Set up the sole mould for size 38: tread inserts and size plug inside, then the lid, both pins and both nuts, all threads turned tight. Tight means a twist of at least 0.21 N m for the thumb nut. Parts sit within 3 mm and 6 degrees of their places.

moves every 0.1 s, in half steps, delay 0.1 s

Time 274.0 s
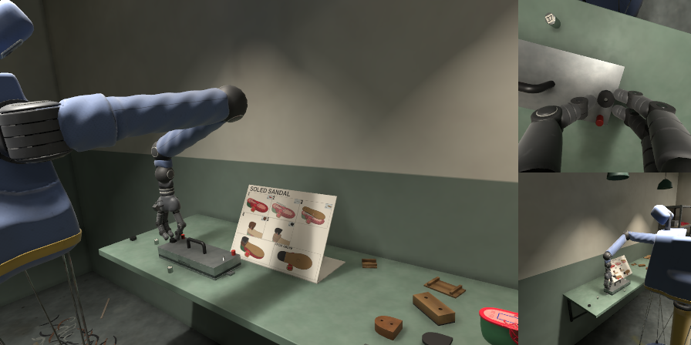C512 R400634617500600500406500535028t500474677i515525678m485525678e477500558

R499496502500398500500
R497496500500398500500
R497498500500398500500e484470511
R496498502500398500500
R496502502500398500500e484468511
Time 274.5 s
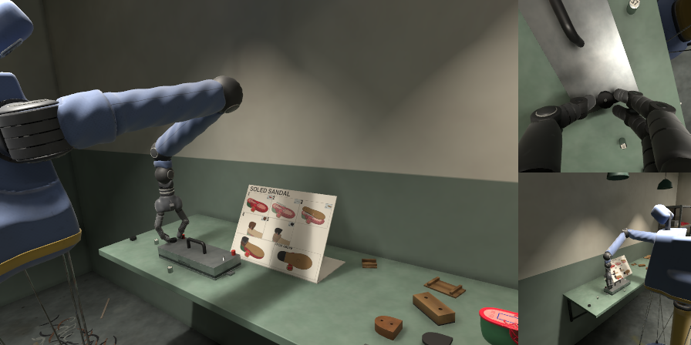C512 R400634618500600500416500446029t500473677i515525678m485525678e472491561

R497506500500408500500
R497510500500422500500
R496508499500446500500
R496502499
R498500499500494500500
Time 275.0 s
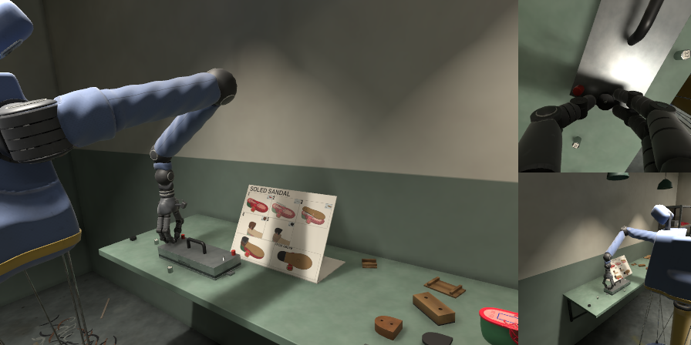C512 R400636618500600500467500405029t500473677i515525678m485525678e469487564

Re500498500
hold
hold
Rt500501500i500499500m500499500
R497498500500502500500t500505500i500494500m500495500
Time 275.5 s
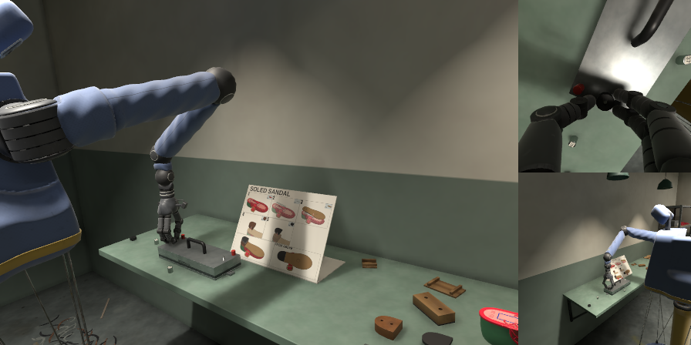C512 R400636618500600500468500405029t500474677i515525678m485525678e469486564

hold
R498498499500504500500t500505500i500495500m500495500
R497498498500508500500t500505498i500497499m500497499
R497498498500524500500t500515494i500490496m500489496
R498498499500544500500t500522490i500484493m500484493
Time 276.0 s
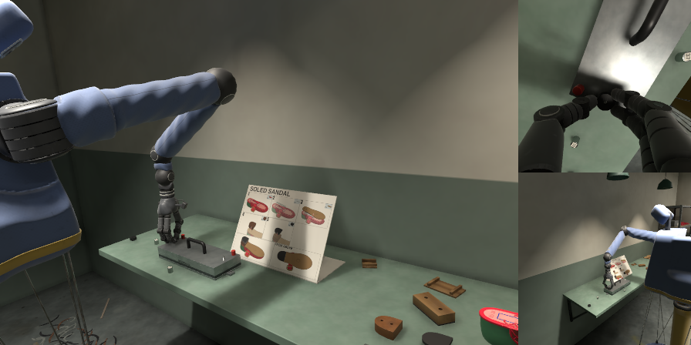C512 R400636618500600500460500408020t500477677i515519678m485520678e470487563

R498498499500570500500t500520492i500487495m500487495
R498496496500592497500i500486495m500487495e513532492
R498496496500602497500
R498496496500604500500e518536486
R498496496500604500500
